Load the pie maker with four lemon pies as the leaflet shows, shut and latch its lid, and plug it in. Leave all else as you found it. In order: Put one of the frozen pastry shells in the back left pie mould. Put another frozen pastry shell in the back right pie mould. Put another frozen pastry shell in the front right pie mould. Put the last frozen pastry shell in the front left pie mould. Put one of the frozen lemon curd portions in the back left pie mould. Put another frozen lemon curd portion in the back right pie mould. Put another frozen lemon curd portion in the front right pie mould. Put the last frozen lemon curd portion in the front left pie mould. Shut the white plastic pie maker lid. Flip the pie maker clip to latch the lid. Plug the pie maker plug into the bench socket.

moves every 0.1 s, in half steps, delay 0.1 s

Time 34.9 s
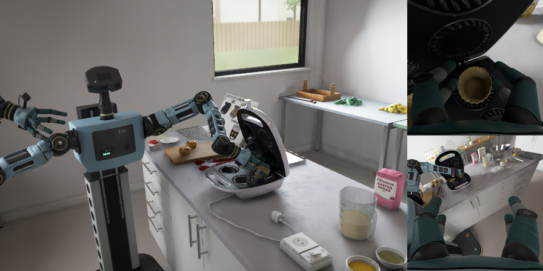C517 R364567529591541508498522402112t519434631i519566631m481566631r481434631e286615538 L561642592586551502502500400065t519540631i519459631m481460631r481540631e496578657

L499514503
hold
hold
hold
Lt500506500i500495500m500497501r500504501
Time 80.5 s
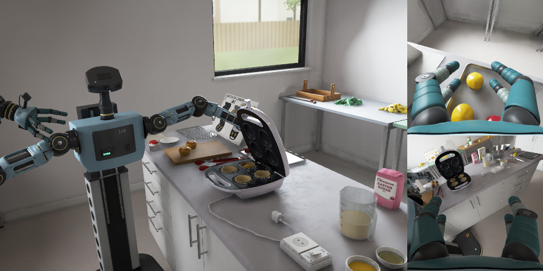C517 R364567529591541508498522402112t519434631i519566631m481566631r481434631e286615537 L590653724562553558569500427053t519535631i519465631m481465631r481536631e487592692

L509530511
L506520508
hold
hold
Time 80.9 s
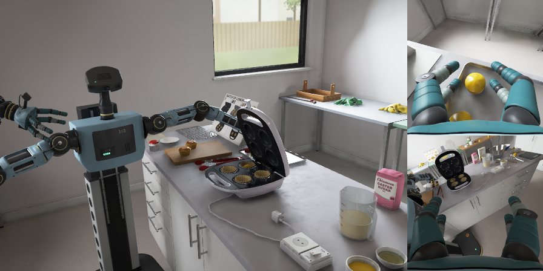C517 R364567529591541508498522402112t519434631i519566631m481566631r481434631e286615537 L592658726562553558569500427053t519535631i519465631m481465631r481536631e489597690

L498500501
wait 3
Lt500494500i500505500m500506500r500494500
Lt500490500m500510500r500490500
Lt500495500i500505500m500506500r500495500
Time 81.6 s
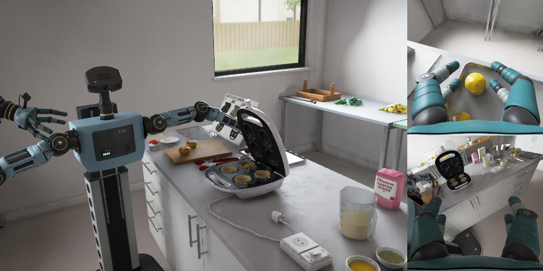C517 R364567529591541508498522402112t519434631i519566631m481566631r481434631e286615537 L592658727562553558569500427052t519534631i519466631m481465631r481535631e489598690

Lt500495500i500505500m500505500r500495500
Li500505500m500504500r500496500
Lt500499500i500502500m500502500r500497500
Lt500496499i500507499m500507499r500493499
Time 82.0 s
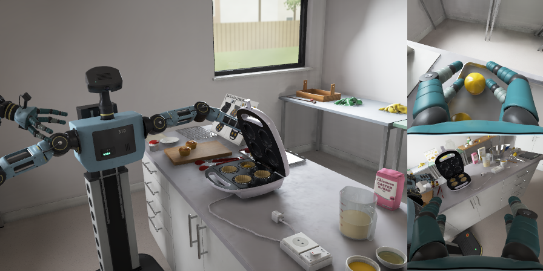C517 R364567529591541508498522402112t519434631i519566631m481566631r481434631e286615537 L592659727562553558569500427038t519526631i519472631m481472631r481528631e489598690

Lt500493498i500511497m500512497r500488497
L498494501t500493498i500512497m500513497r500487497
L497478499501502502500t500503501i500498501m500501500r500499500
L497456497t500505502m500501500r500499500
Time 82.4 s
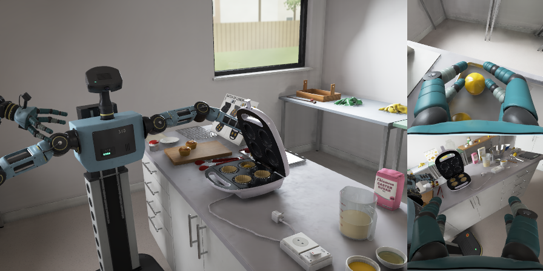C517 R364567529591541508498522402112t519434631i519566631m481566631r481434631e286615538 L592659727562553558569500427022t519520629i519481629m481474631r481526631e489598690

L486426488i500493502
L474406479m500503500r500497500
L448406459
L421422442e444402526
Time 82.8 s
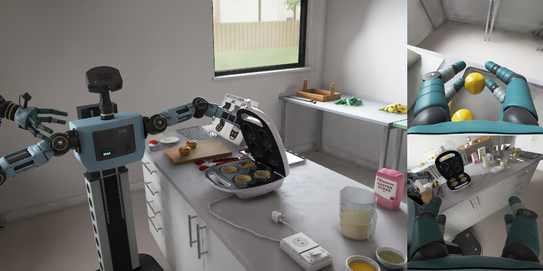C517 R364567529591541507498521402112t519434631i519566631m481566631r481434631e286615537 L591650725562553558568501427032t519525631i519476631m481473631r481527631e486591692

L400450427498498501500m500504500r500496499
L389474421
L382490417498496501500
L382496415m500505499r500495499
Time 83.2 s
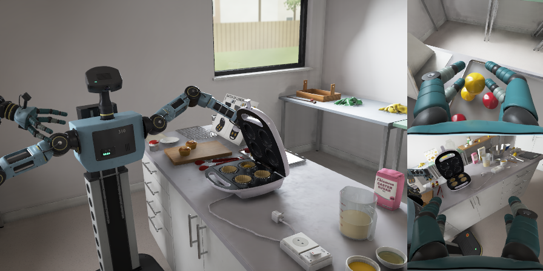C517 R364567529591541507498522402112t519434631i519566631m481566631r481434631e286615538 L578640714562553558568500427033t519525631i519475631m481473632r481527631e477575696

L385498412
L389498406499498503500
L394496399m500506498
L401496394499500503500r500494499
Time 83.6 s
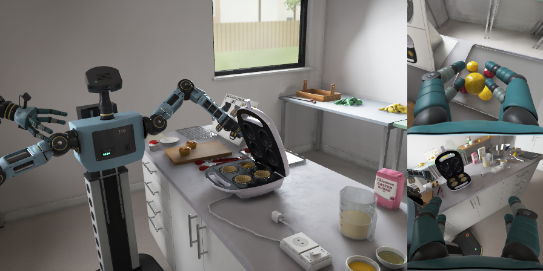C517 R364567529591541507498521402112t519434631i519566631m481566631r481434631e286615538 L559639700561553558569500427033t519525631i519475631m481473632r481526631e469567696

L406496390499502503500
L411494388499504503500
L418494383499506503500m500506499
L426494377498508501500r500493499
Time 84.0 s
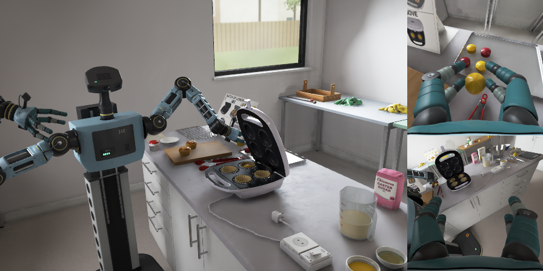C517 R364567529591541507498522402112t519434631i519566631m481566631r481434631e286615538 L544638682562554557568500427033t519525631i519475631m481474631r481526631e467564696

L435492373500510500500m500507499e551538487
L445492369500514500500r500493498
L456492365500516500500m500507498r500493498
L466490362500518500500e583564450
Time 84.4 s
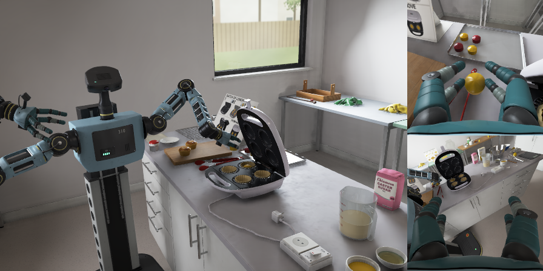C517 R364567529591541507498522402112t519434631i519566631m481566631r481434631e286615538 L533637662565554554564500423033t519525631i519475631m481474631r481526631e474568694

L478490361500520500500m500508498e580550432
L490490363498522501500r500492498e564514410
L501492363498524501500e547480389
L510494359498528501500e532460380
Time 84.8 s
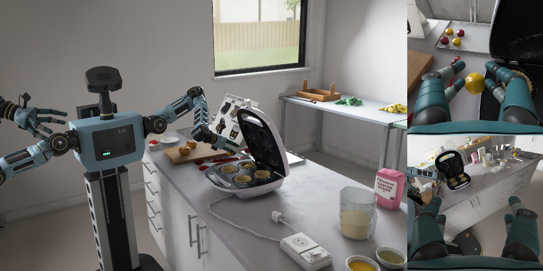C517 R364567529591541507498522402112t519434631i519566631m481566631r481434631e286615537 L529635639570554547555501417033t519525631i519475631m481474631r481526631e487576684

L520494357498530501500
L531496357498534501500m500509498
L541496361497536499500r500491498
L552496367497538499500e509498423
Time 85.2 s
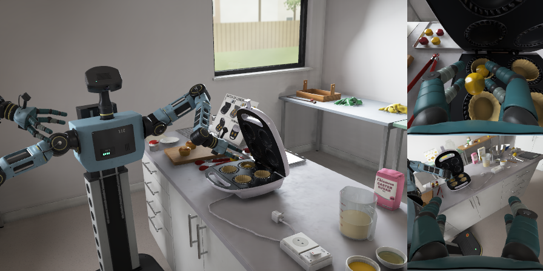C517 R364567529591541507498522402112t519434631i519566631m481566631r481434631e286615537 L532634617576553537543502410033t519525631i519475631m481474631r481526631e491570665

L558494376497538499500e508506436
L558494384497538499500
L551494405497532499500m500510498
L539496427497526499500
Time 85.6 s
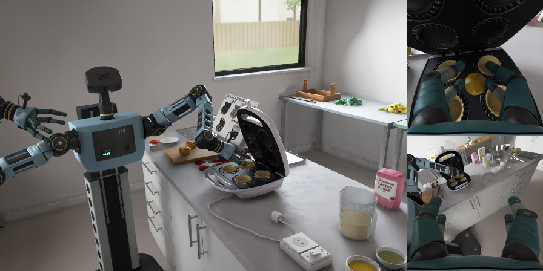C517 R364567529591541507498522402112t519434631i519566631m481566631r481434631e286615537 L541634595582553522524502403033t519525631i519475631m481474631r481526631e492569652

L524496455r500490498
hold
hold
Lm500510498
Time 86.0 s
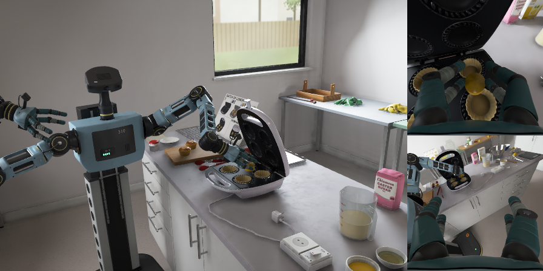C517 R364567528591541507498522402112t519434631i519566631m481566631r481434631e286615537 L546633586584553513514501401033t519525631i519475631m481474631r481526631e492570647

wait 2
Lm500511498r500489498
hold
L502500504
hold
Lr500489497
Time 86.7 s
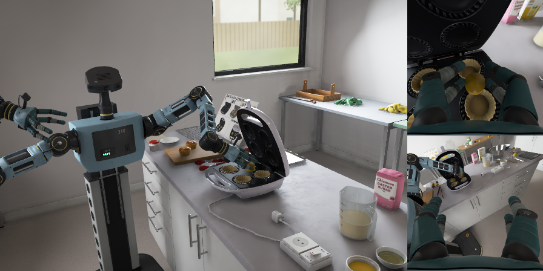C517 R364567529591541508498522402112t519434631i519566631m481566631r481434631e286615537 L546633585584553512513500401033t519525631i519475631m481474631r481526631e492570647

hold
hold
L515502511
L532506519m500512497r500489497
L550510527
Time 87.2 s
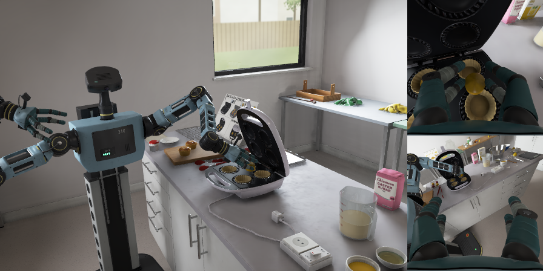C517 R363567529591541508498522402112t519434631i519566631m481566631r481434631e286615537 L547633586584553512513500401033t519525631i519475631m481474632r481526631e492570648

L559514532r500488497
L560520529
L553526528
L539530520m500512496
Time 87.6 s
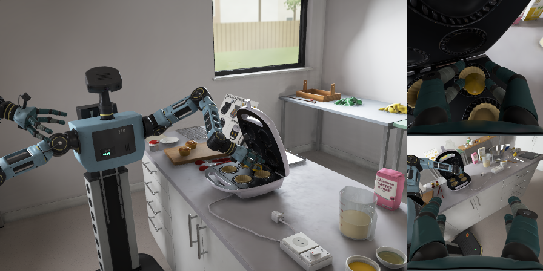C517 R364567529591541508498522402112t519434631i519566631m481566631r481434631e286615537 L556636590584553512514501401033t519525631i519475631m481474632r481526631e493572650

L526534515
L515534509m500513496
L507532506r500488496
L502522504
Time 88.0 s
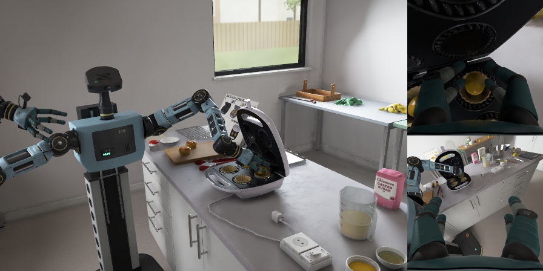C517 R364567529591541508498522402112t519434631i519566631m481566631r481434631e286615537 L561641592584553512514501401033t519525631i519475631m481474631r481526631e495575650

hold
L499504503
Lr500487497
hold
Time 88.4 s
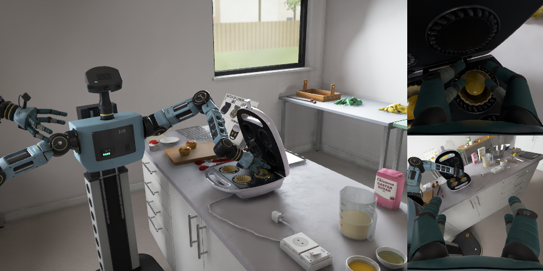C517 R364567529591541508498522402112t519434631i519566631m481566631r481434631e286615537 L562644593584553512513500401033t519525631i519475631m481474631r481526631e495576649

hold
Lt500510500i500490500m500502498r500498498
Lm500500498r500500498
L499498503i500491500m500499499r500501499
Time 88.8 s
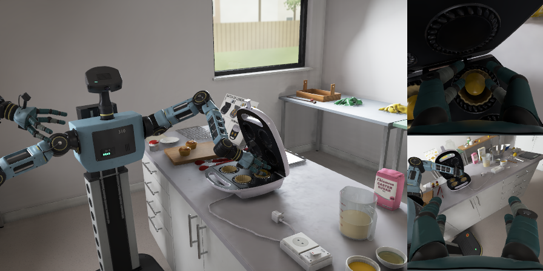C517 R364567529591541508498522402112t519434631i519566631m481566631r481434631e286615537 L562644593584553512513500401042t519530631i519471631m481474631r481526631e495576649

Lm500498500r500502500
Lm500497500r500503500
Lm500496500r500504500
Lm500494501r500506501
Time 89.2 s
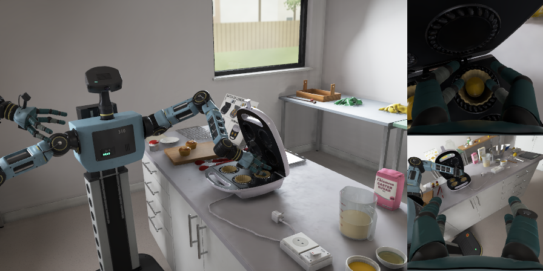C517 R364567529591541508498522402112t519434631i519566631m481566631r481434631e286615537 L562644593584553512513500401053t519535631i519465631m481471630r481529630e495576649

Lr500505501
Lm500494501r500505501
Lr500505501
Lm500498500
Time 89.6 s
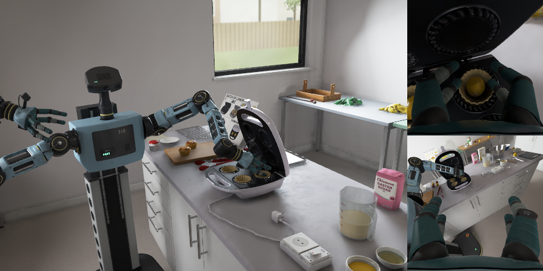C517 R363567529591541508498522402112t519434631i519566631m481566631r481434631e286615537 L562644593584553512513500401053t519535631i519465631m481466631r481533631e495576649

hold
Lr500504500
hold
L498496501
L490482496497500499500r500505500
L478464490
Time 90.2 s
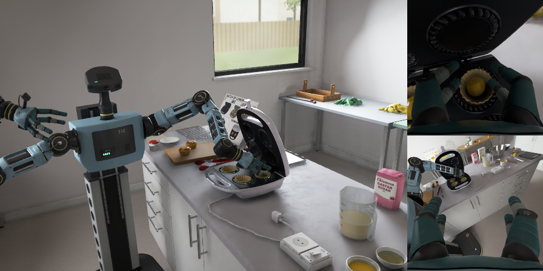C517 R364567529591541508498522402112t519434631i519566631m481566631r481434631e286615537 L562644593584553512513500401053t519535631i519465631m481465631r481534631e495576650

L456446484r500501500
L434434487499498503500r500498500
L415434514499496507500e487474540
L407438548498494512500
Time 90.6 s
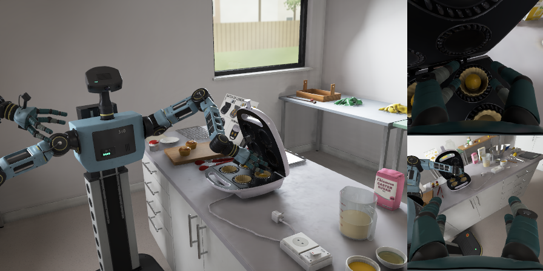C517 R364567529591541508498522402112t519434631i519566631m481566631r481434631e286615537 L556637590584553511513499401053t519535631i519465631m481465631r481537631e494573651

L407446578498492516500
L408452595497490519500
L411458603498488520500
L414460606498488520500
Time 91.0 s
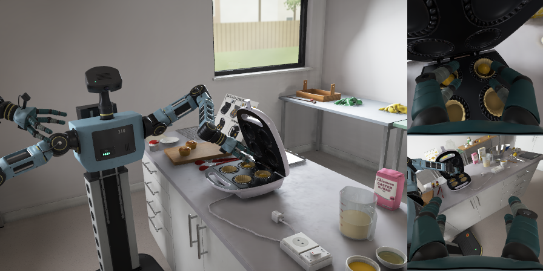C517 R363567529591541508499522402112t519434631i519566631m481566631r481434631e286615537 L541628600580559512516498401053t519535631i519465631m481465631r481535631e491571666

L427466600500490520500e489582602
L440470590499492518500e487584588
L453476583501494517500e470540578
L462474594500496520500e429478584
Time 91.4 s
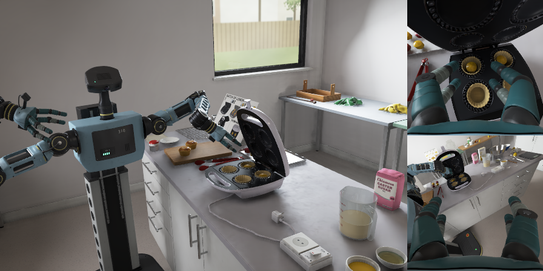C517 R363567529591541508499522402112t519434631i519566631m481566631r481434631e286615537 L529622616572567514521498402053t519535631i519465631m481465631r481535631e489583684

L468472615499496524500
L478472638496496528500
L491476647493496529500e360480600
L510484648492498527500e373506584
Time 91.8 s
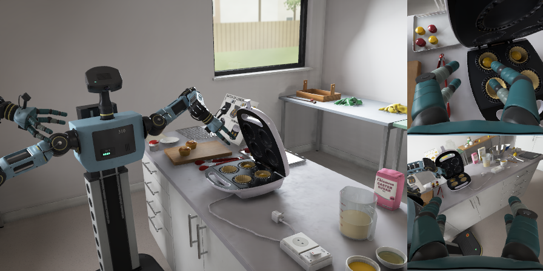C517 R364567528591541508499522402112t519434631i519566631m481566631r481434631e286615537 L524617632564575515522500402053t519535631i519465631m481465631r481535631e474577699

L528492642494500526500e395518564
L545500637495502524500e419522545
L556506633496504521500
L565512629496506517500
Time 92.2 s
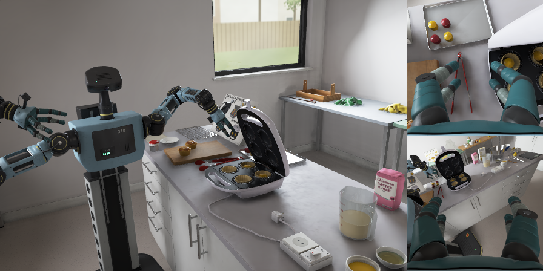C517 R363567529591541508498522402112t519434631i519566631m481566631r481434631e286615537 L527616655553584511522500402053t519535631i519465631m481465631r481535631e456578711

L573518626497508514500
L579528621499508509500
L584534616500510506500
L586542611502510504500
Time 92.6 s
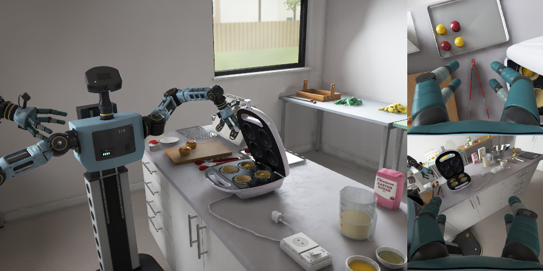C517 R363567529591541508498522402112t519434631i519566631m481566631r481434631e286615537 L538618674545589507517499402053t519535631i519465631m481465631r481535631e451581714

L586546607501510502500e533528497
L585554603501512497500
L584560601502512495500
L581566598502512490500
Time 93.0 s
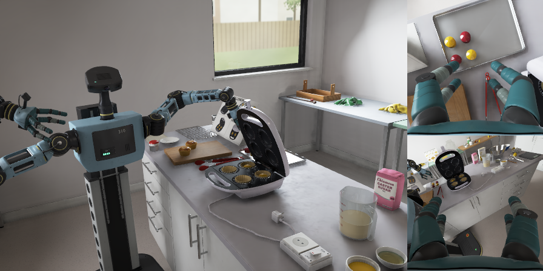C517 R364567529591541508498522402112t519434631i519566631m481566631r481434631e286615537 L552626691543590503511498401053t519535631i519465631m481465631r481535631e456586714

L580572597503510488500
L576574592503510486500
L571572585504510483500
L558560571503510486500
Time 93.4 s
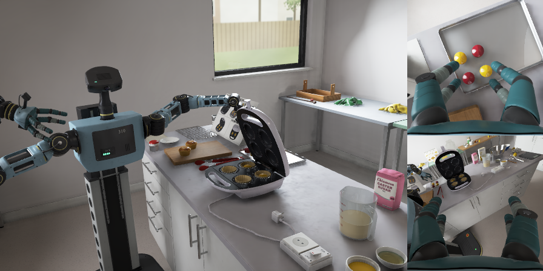C517 R364567529591541508498522402112t519434631i519566631m481566631r481434631e286615537 L565637707547588500504498400053t519535631i519465631m481465631r481535631e463591712

L545546555503508488500
L528528536
hold
hold
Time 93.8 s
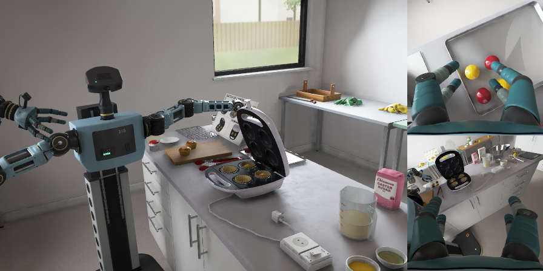C517 R364567529591541508498521402112t519434631i519566631m481566631r481434631e286615537 L573646716552585498499499400053t519535631i519465631m481465631r481535631e468597710

hold
hold
hold
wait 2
L499498498
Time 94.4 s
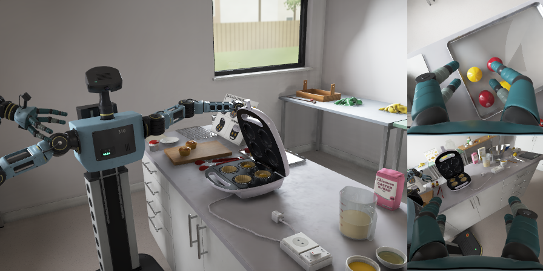C517 R364567529591541507498521402112t519434631i519566631m481566631r481434631e286615537 L574646717553585499499499400053t519535631i519465631m481465631r481535631e469597709

hold
hold
L497498499
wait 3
L503514501
L507528501
L509542501
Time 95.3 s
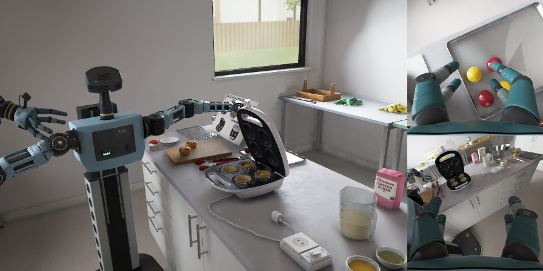C517 R364567529591541507498521402112t519434631i519566631m481566631r481434631e286615537 L574646717553585499499500400053t519535631i519465631m481465631r481535631e469597709

L512546502
L512544502
L509540501
L509534501
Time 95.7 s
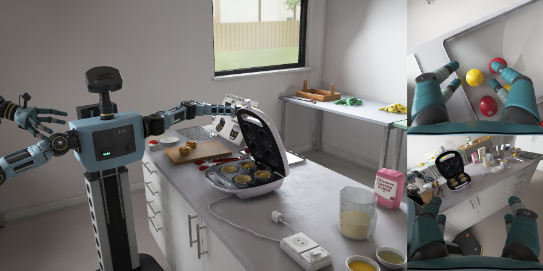C517 R364567529591541508498521402112t519434631i519566631m481566631r481434631e286615537 L576654717553585499499499400053t519535631i519465631m481465631r481535631e472599708

L506530500
L504520500
hold
hold
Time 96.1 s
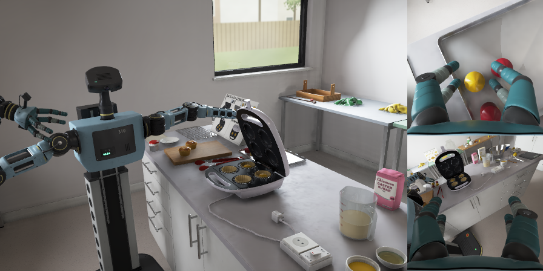C517 R364567529591541508498522402112t519434631i519566631m481566631r481434631e286615537 L578659717553585499499499400053t519535631i519465631m481465631r481535631e474601706

hold
hold
Lt500495500i500505500m500510500r500490500
hold
Lt500495500i500505500m500505500r500495500
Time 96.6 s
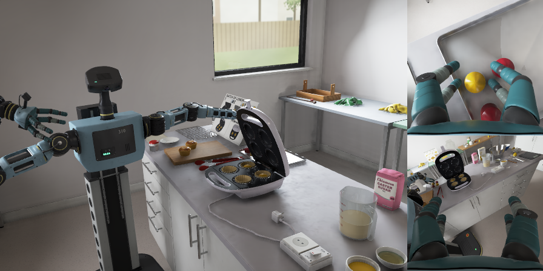C517 R364567529591541508498521402112t519434631i519566631m481566631r481434631e286615537 L578660718553585499499500400049t519532631i519467631m481469631r481531631e474601706

Lt500495500i500505500m500504500r500496500
Lt500495500i500505500m500501500r500499500
Lt500499500i500501500r500498500
Lt500497499i500505499m500507499r500493499
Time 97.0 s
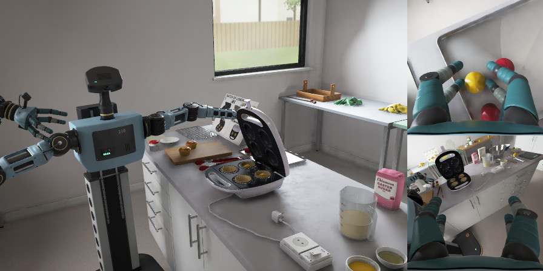C517 R364567529591541507498521402112t519434631i519566631m481566631r481434631e286615537 L578660718553585499499500400038t519526631i519472631m481472631r481528631e474601706

Lt500495498i500510497m500512497r500488497
L497488499t500493498i500512497m500514497r500486497
L497470499502498499500
L493440499t500503501i500495502m500501500r500499500
L486412497t500505502
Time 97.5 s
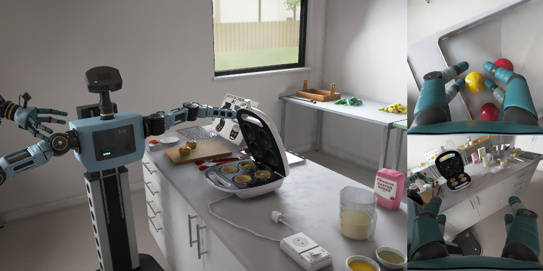C517 R364567529591541507498521402112t519434631i519566631m481566631r481434631e286615537 L578658717553585499500500400021t519520629i519483629m481474631r481526631e474600706

L465402484501500502500m500502500e460472523
L441410458r500497500
L417432433
L401458414m500504500
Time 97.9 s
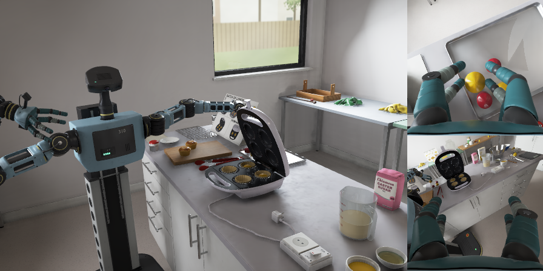C517 R364567529591541507498521402112t519434631i519566631m481566631r481434631e286615537 L574645715553585501500501400033t519525631i519476631m481473631r481527631e468596710

L395478401499502503500r500496499
L395490395e425472523
L399496389497504503500m500505499r500495499
L403498384r500495499
